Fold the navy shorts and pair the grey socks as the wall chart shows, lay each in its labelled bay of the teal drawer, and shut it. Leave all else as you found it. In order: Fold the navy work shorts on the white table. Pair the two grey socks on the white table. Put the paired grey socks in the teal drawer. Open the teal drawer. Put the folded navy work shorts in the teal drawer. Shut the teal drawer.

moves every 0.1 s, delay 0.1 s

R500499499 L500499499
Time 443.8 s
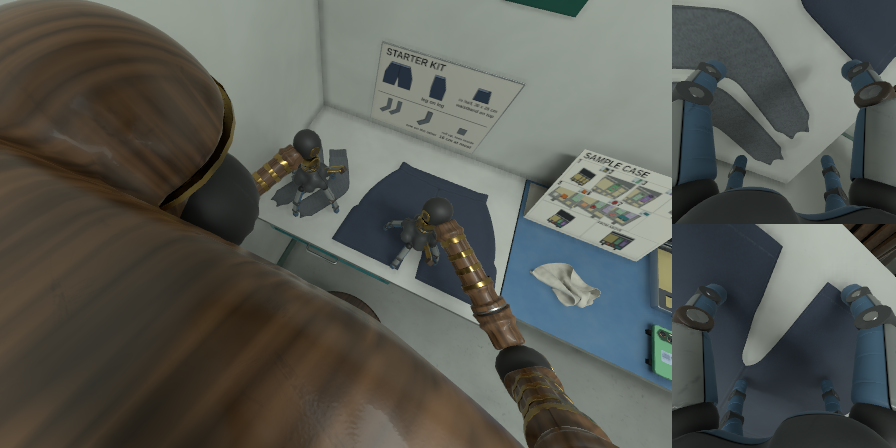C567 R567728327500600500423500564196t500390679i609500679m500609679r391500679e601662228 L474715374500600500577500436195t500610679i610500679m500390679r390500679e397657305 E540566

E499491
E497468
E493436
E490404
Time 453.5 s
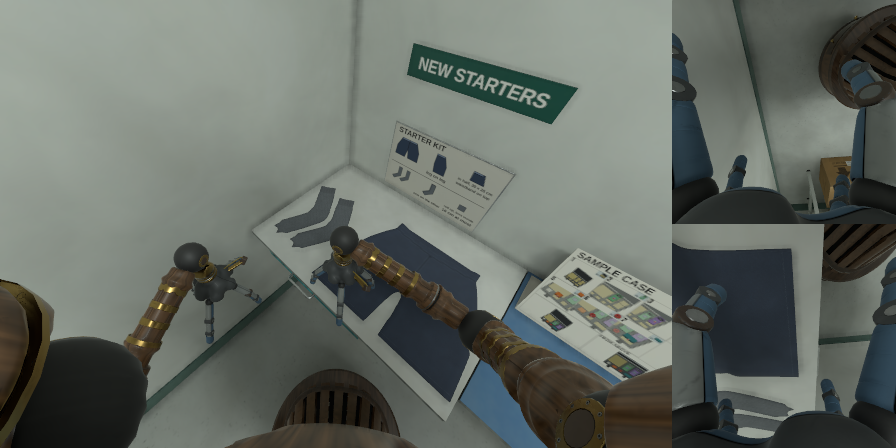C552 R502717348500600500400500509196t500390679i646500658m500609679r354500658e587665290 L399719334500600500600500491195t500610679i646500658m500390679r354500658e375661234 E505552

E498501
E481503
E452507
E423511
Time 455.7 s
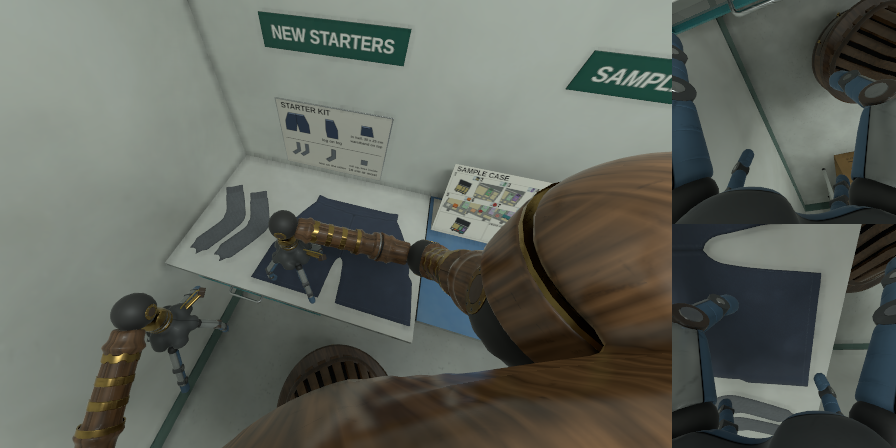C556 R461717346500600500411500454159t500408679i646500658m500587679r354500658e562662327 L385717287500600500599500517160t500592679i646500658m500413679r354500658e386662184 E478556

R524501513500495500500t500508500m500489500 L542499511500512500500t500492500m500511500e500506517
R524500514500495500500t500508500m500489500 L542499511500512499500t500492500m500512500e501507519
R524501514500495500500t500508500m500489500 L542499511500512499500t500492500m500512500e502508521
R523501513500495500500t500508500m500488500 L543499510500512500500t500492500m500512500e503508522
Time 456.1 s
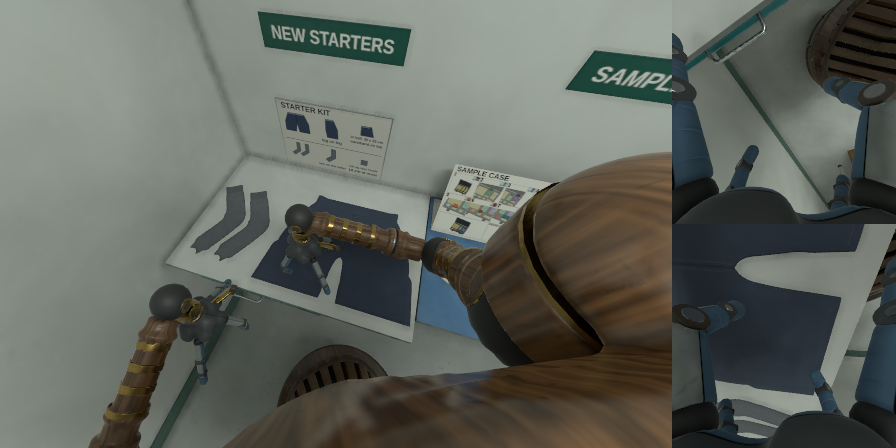C556 R471717353500600501415500447136t500418679i646500658m500573679r354500657e572659327 L403717292500600500600500498136t500582679i646500658m500426679r354500658e386664191 E478556

R523500515500495499500t500508500m500488500 L542498510500512500500t500492500m500512500e505508523
R524501514499495499500t500508500m500488500 L542499509500512499500t500492500m500512500e508509523
R523501514500495500500t500510500m500487500 L541500509500511500500t500490500m500512500e510510523
R523501514500495500500t500511500m500487500 L542499508501511500500t500489500m500513500e512510523
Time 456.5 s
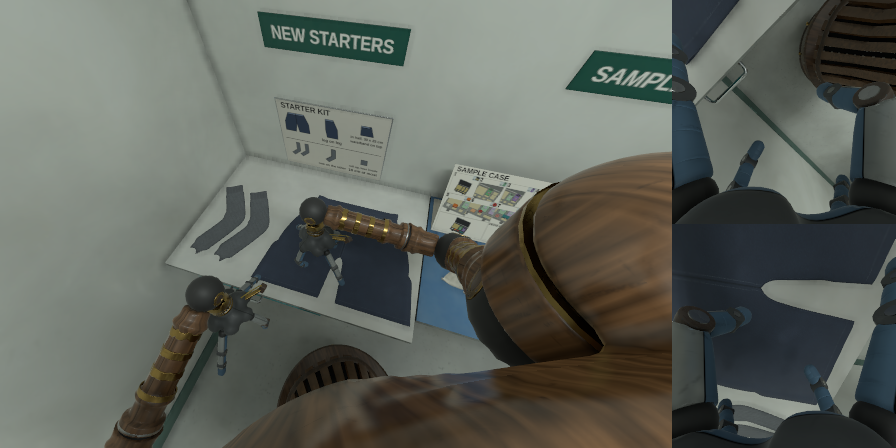C557 R481718359500600500420500440111t500428679i646500658m500559679r354500657e580656328 L422717297500600499598500479111t500572679i646500658m500441679r354500658e388667201 E478556

R524501513500495500500t500512500m500487500 L541499508501512499500t500488500m500513500e514510523
R523501513500495500500t500512500m500489500 L540499507500512499500t500488500m500511500e516509523
R523500514500495500500t500513500m500494500 L541499507500512500500t500487500m500506500e519509523
R523501514500495500500t500513499m500496499 L541500506500512500500t500487500m500504500e525510520
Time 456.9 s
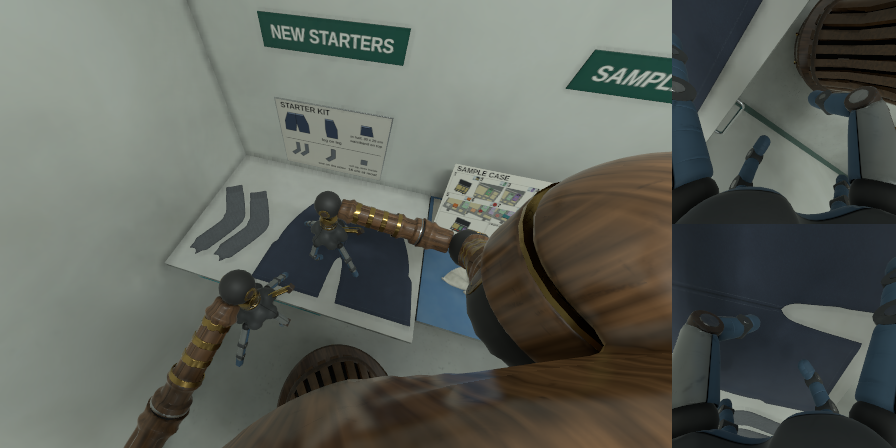C557 R491719365500600500425500434081t500443679i646500658m500544679r354500657e589652329 L440716301500600500593500462081t500557679i646500658m500456679r354500658e393672211 E478556

R523501513500495500500t500513499 L540500505500512500500t500487500e535513513
R523500513500495500500t500506498i498500502m500488496r502500502 L540499505501512500500t500493497i498500502m500511496r502500502e542513509
R522500513500495500500t500501500i501500500m500499500r499500500 L540499505501512500500t500498500i500500499m500501500r500500499e540511510
R522501514500495500500t500501500i501500500m500499500r499500500 L540499504500512500500t500499500i500500499r500500499e538508510
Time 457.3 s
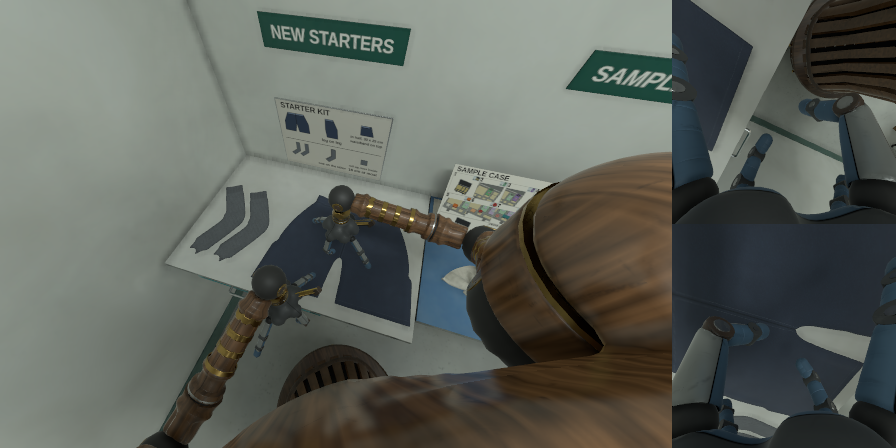C557 R501720372500600500431500428060t500459678i646500658m500538678r354500658e596647328 L458716304499600500584500445059t500541679i646500658m500462678r354500658e408677218 E478556

R522501514500495500500t500510497i497500502m500490496r503500502 L539500503500513499500i501500499r499500499e536506510
R523500514501495500500t500500501i500500499m500503501r500500499 L539500503500514499500e534505509
R522501513500495500500t500499502i501500499r499500499 L539500503500514500500t500499500m500499500
R522501513500495500500t500497502 L539500503501514500500
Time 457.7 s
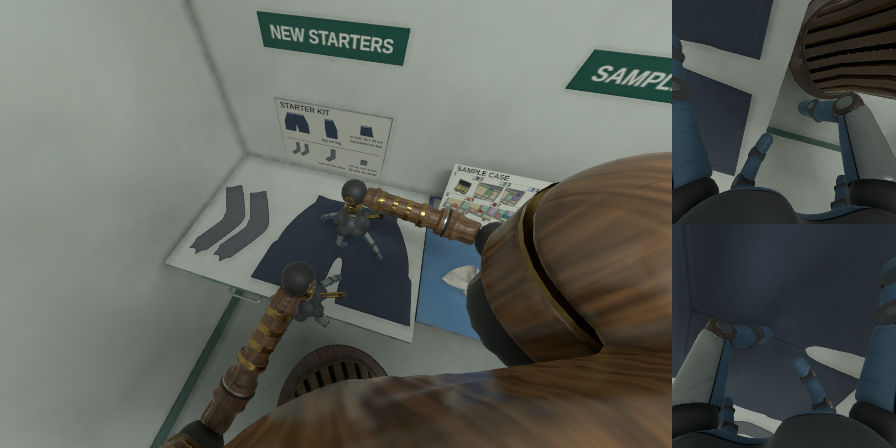C557 R511720378500600500437500422048t500464677i644500659m500531676r356500659e603643328 L475717306500600500571500429060t500540679i646500657m500461679r354500657e423680222 E478556

R522500513500495499500 L540501502501515500500
R522500513500495499500 L539502502500514500500
R522500513501495500500 L539502502500514499500
R522501513501496500500 L539501502501514499500
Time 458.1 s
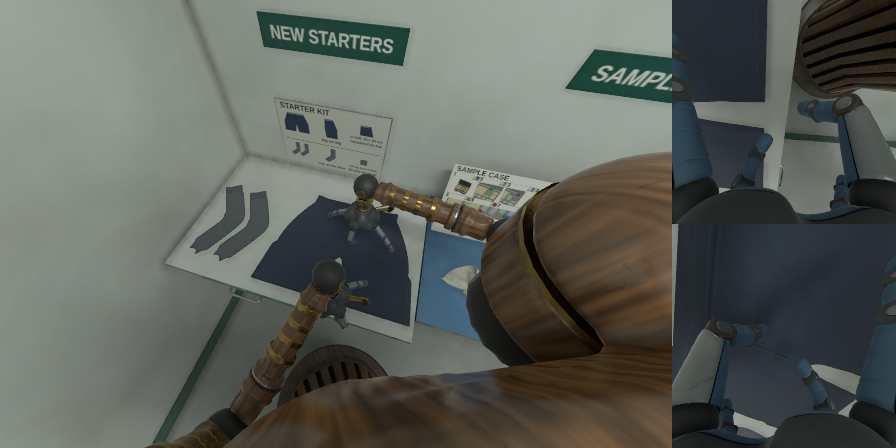C557 R521721385500600499443500417059t500460679i646500657m500539679r354500657e608638329 L493717308499600500553500415059t500540679i646500657m500461679r354500657e436680227 E478556

R523501513500496500500 L539501501501514500500
R522500513500495500500 L539502501500515500500
R522500513500495500500 L539503501500515499500
R522500513500495500500 L539502500501514499500
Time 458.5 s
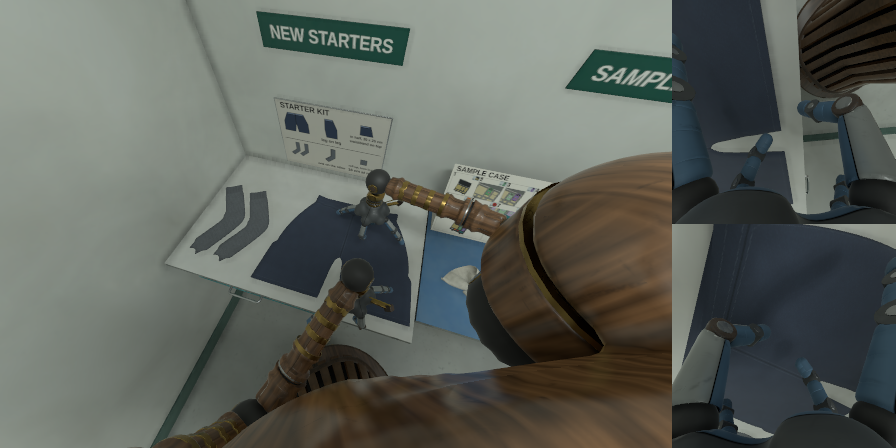C557 R531722391500600500450500414059t500461679i646500658m500539679r354500657e612634328 L511718309499600500533500406059t500540679i646500657m500461679r354500657e449679231 E478556

R522500513501495500500 L539502499501514499500
R522500513501495500500 L539503499500514499500
R523500513500495500500 L538503500500514499500
R522501514500495500500 L538503499501514499500
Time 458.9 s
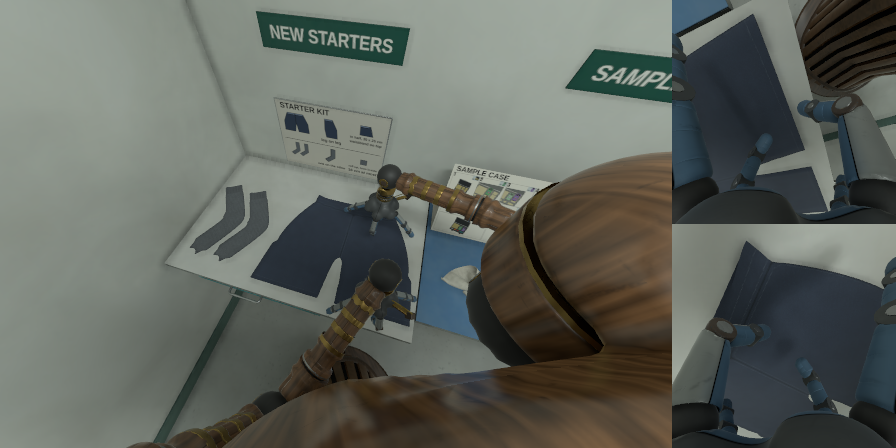C557 R541722397500600500457500410059t500461679i646500658m500539679r354500657e616630328 L528720309500600500511500401059t500540679i646500657m500461679r354500657e460676235 E478556

R522501514501495500500 L539503498501514499500
R522500513501495499500 L538503498501514500500
R522499513500495500500 L537503498500514500500
R518500511500496500500 L533503497500513499500
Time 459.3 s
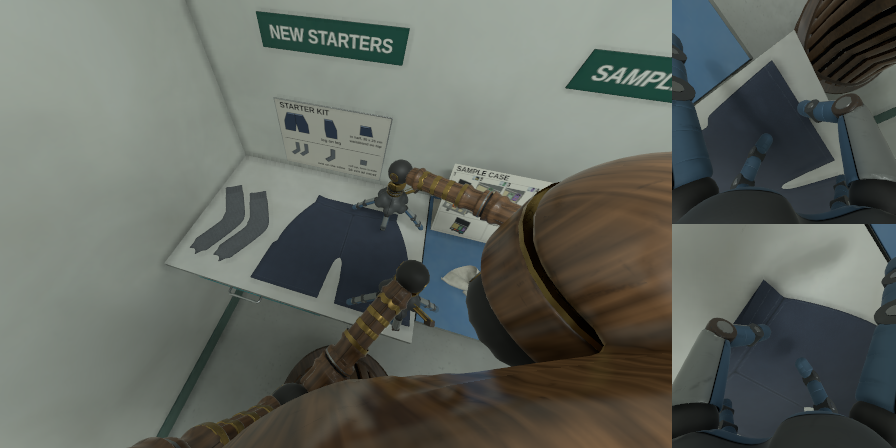C557 R551723404500600500464500407059t500461679i646500658m500539679r354500657e618627328 L545722309499600500489500401059t500540679i646500657m500461679r354500657e471672239 E478556

R516500509501497500500 L526502497501510499500
R511499506501497500500 L519501498501507499500
R507498504 L513500498500505499500
R503499501500499499500 L507499498500503499500
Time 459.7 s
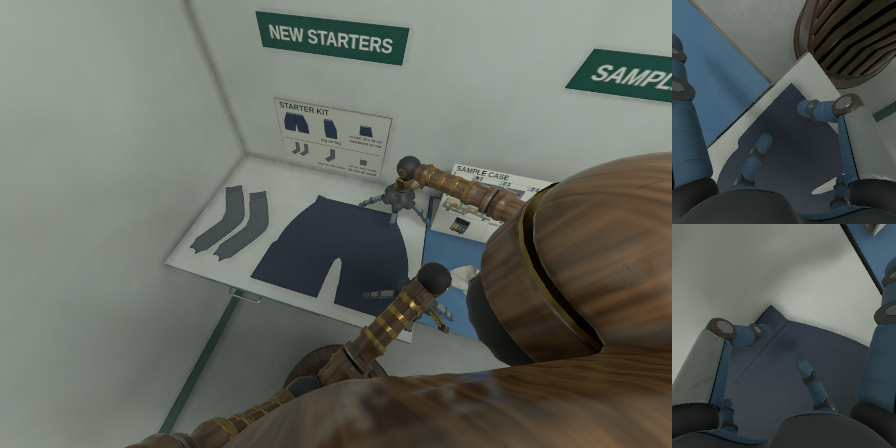C557 R558724408499600500470500405059t500461679i646500658m500539679r354500658e619625328 L558723308499600500473500404059t500540679i646500657m500461679r354500657e479669242 E478556

hold
hold
hold
hold
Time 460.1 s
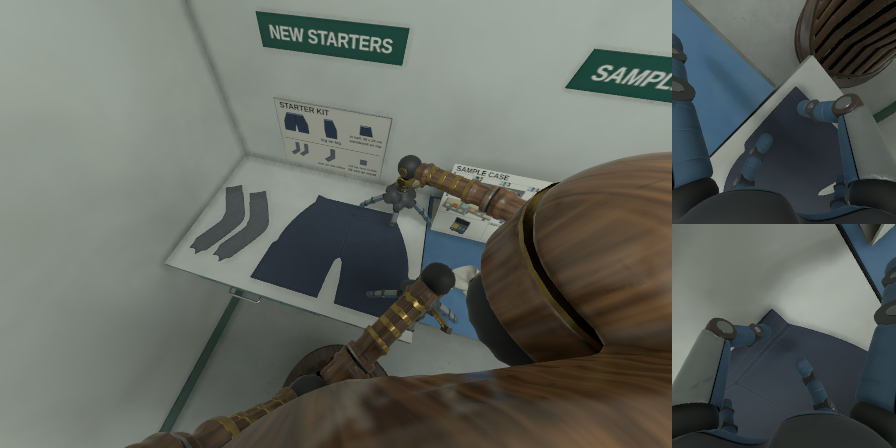C557 R559724409500600500471500404059t500461679i646500658m500539679r354500657e619624329 L560723308500600500470500404059t500540679i646500657m500461679r354500657e480668242 E478556

R500499499
R499499499
L499499498
R498498498
hold
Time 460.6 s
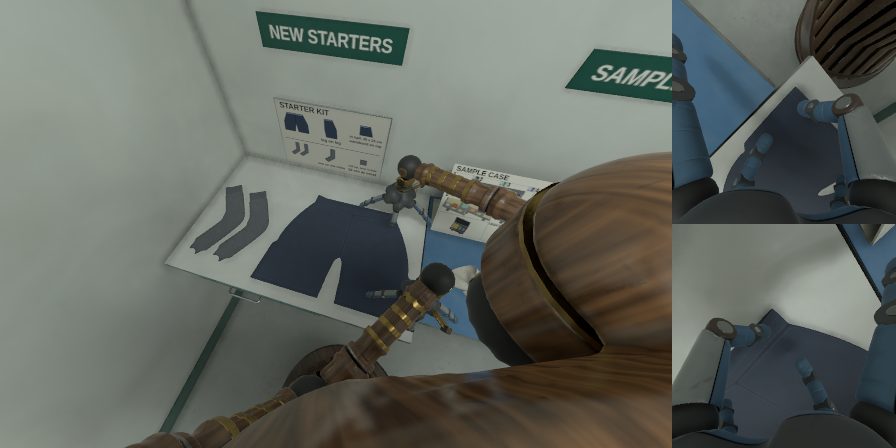C557 R559724409500600500471500404059t500461679i646500658m500539679r354500658e619625329 L560723308500600500471500404059t500540679i646500657m500461679r354500657e480668242 E478556

hold
R500499499
R500500499 L500500499
R500502499 L500502499
R500504498 L499505500
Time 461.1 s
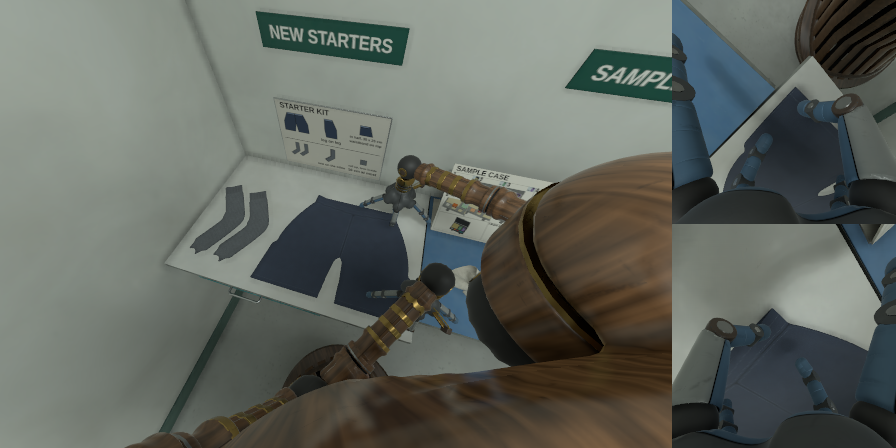C557 R559724409500600500471500404059t500461679i646500658m500539679r354500658e619625329 L560724308500600500471500404059t500540679i646500657m500461679r354500657e480668242 E478556

R499506498 L499507500
R500507498 L500508500
R500509498 L501510500
R500510498 L501511500
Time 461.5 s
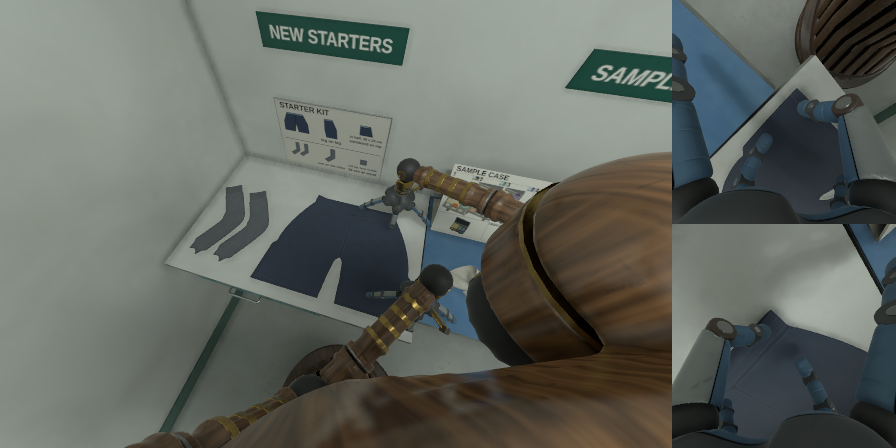C557 R559727409500600500471500404059t500461679i646500658m500539679r354500658e619626329 L560727309500600500471500404059t500540679i646500657m500461679r354500657e480668242 E478556

R500509499 L500509500
R500506499 L500507500
R500504498 L500505500
R500502498 L500503499
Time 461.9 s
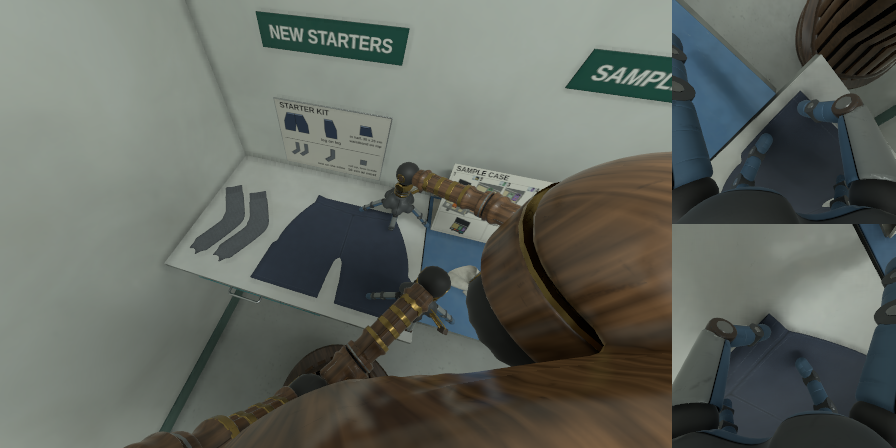C557 R559731409500600500471500404059t500461679i646500658m500539679r354500658e617628328 L560731309500600500471500404059t500540679i646500657m500461679r354500657e480668243 E478556

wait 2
R499499499
L499499499
hold
R500499499
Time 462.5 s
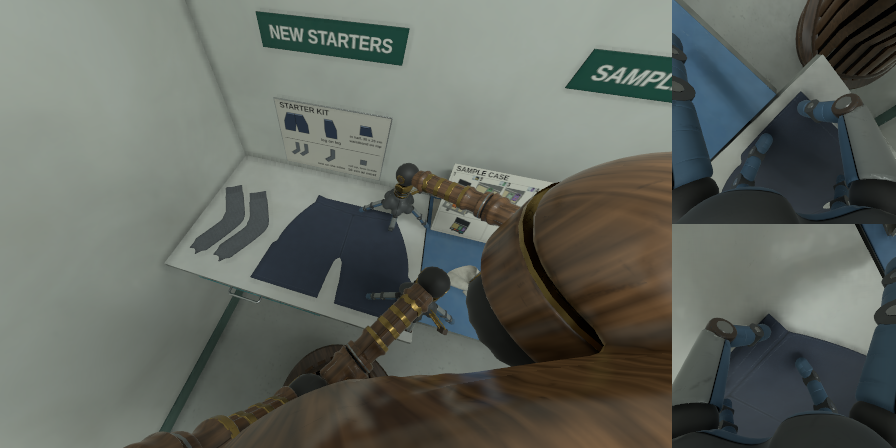C557 R559732409500600500471500404059t500461679i646500658m500539679r354500658e617628328 L560732309500600500471500404059t500540679i646500657m500461679r354500657e480668243 E478556

R500500499 L499500499
R500501499 L499501499
R499501498
R499501498 L500500498
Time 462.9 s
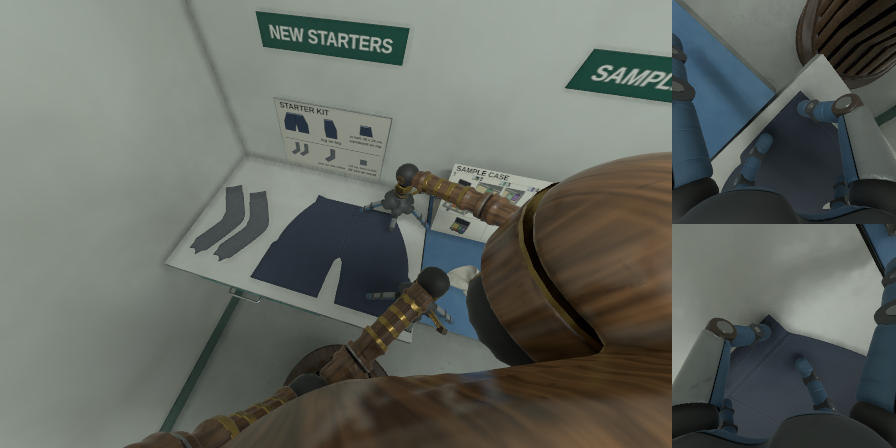C557 R559733409500600500471500404059t500461679i646500658m500539679r354500658e617629328 L560732309500600500471500404059t500540679i646500657m500461679r354500657e480668243 E478556

R499501499 L500500498
R500501499 L500501499
R500501499
R499502499 L499500499
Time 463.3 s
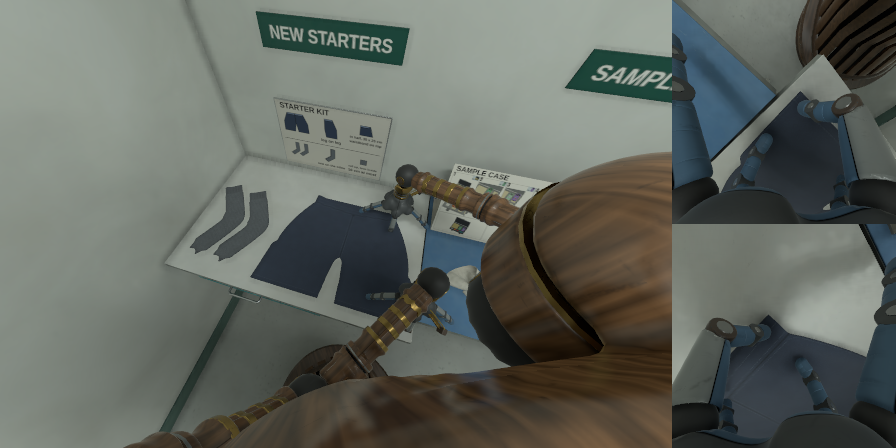C557 R559734409500600500471500404059t500461679i646500658m500539679r354500658e616629328 L560733309500600500471500404059t500540679i646500657m500461679r354500657e480668243 E478556

Rt500499500 L499500499
L500501499
L500501499
hold
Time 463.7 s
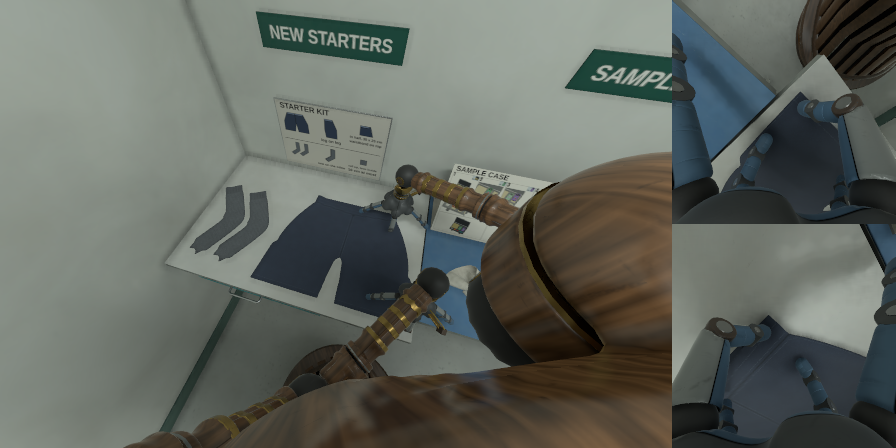C557 R559734409500600500471500404059t500461678i646500658m500540679r354500658e616629329 L560733310500600500471500404059t500540679i646500657m500461679r354500657e480668243 E478556

Rt500499501 L499500499
Rt500498501
hold
Rt500498501
hold
L500500499t500500501
Rm500501500 L500501499
L499502499
R500502499
Rt500497502
Lt500501500
R499502498m500500501 Lm500499500
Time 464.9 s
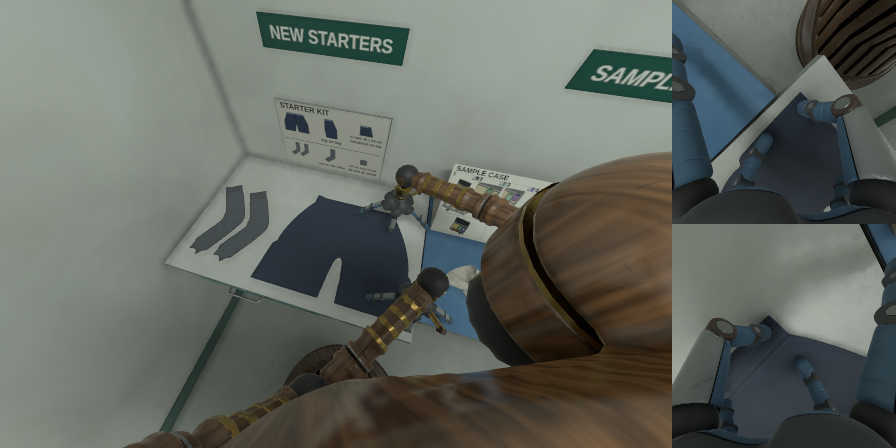C556 R560734409500600500471500404059t500461679i646500658m500540678r354500658e616629329 L560734310500600500470500404059t500539679i646500657m500460679r354500657e480668243 E478556

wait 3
Rt500496501
hold
hold
Rt500504500m500495500 L500502500t500496500m500505500
R499502497t500505500 L500502501
R499502496t500505500m500494500 L500502501t500495500m500505500
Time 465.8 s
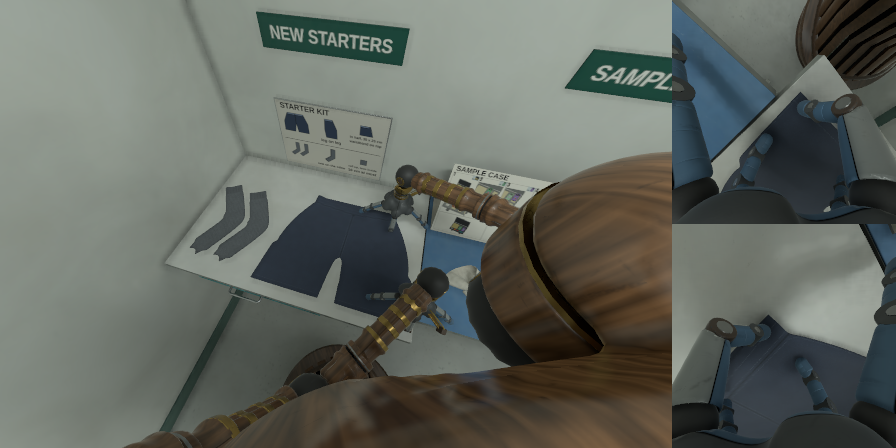C556 R560734409500600500471500404059t500461679i646500658m500539679r354500658e617629329 L560734310500600500470500404059t500539679i646500657m500460679r354500657e480668244 E478556

R499502496t500505500m500494500 L500502501t500495500m500505500
R499502496t500505500m500494500 L500502502m500505500
R499502496t500505500m500494499 L499502502t500496500m500506500
R499502496t500505500m500493499 L499502502t500496500m500506500
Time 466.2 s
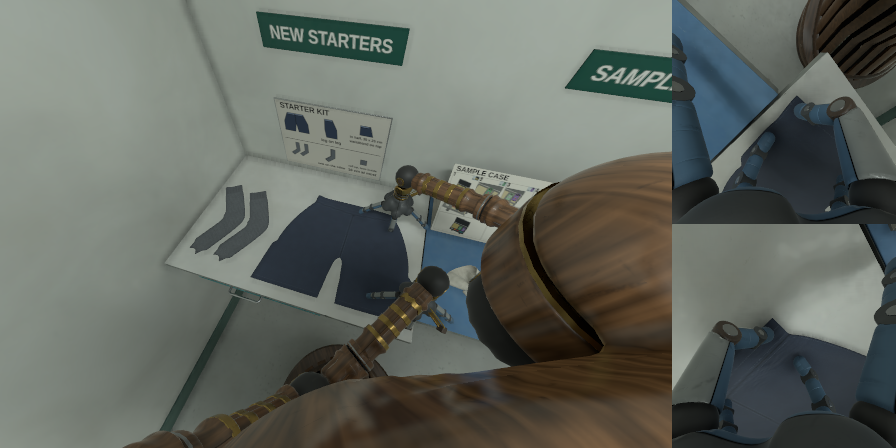C556 R559734408500600500471500404048t500467679i646500658m500534680r354500658e617629328 L561734311500600500470500404047t500533679i646500657m500466679r354500657e481668244 E478556

R499502496t500505500m500493499 L500502502t500496500m500506499
R498502495t500505500 L500502501t500496500m500506499
R498502495t500505500m500495500 L500501501t500496501m500506500
R498502495t500501500m500495500 L500501502t500496500
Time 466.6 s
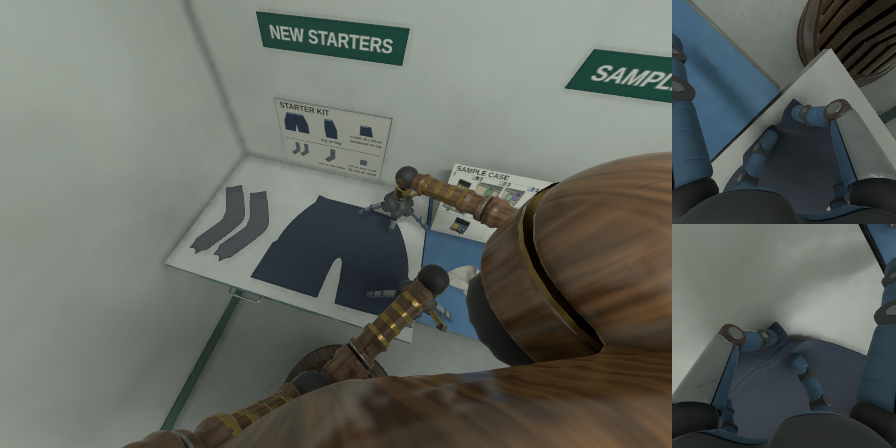C557 R559734407500600500471500404035t500473679i646500658m500528679r354500658e617630327 L561734312500600500470500404037t500528678i646500657m500472679r354500657e481667245 E478556

R498503495t500499500m500495500 L500502502t500495500m501506500
R498502495m500495500 L500502502t500495500m501506500
Rm500495500 Lt500496500m500506499
R499502496m500495500 L499502501t500495500m500506499
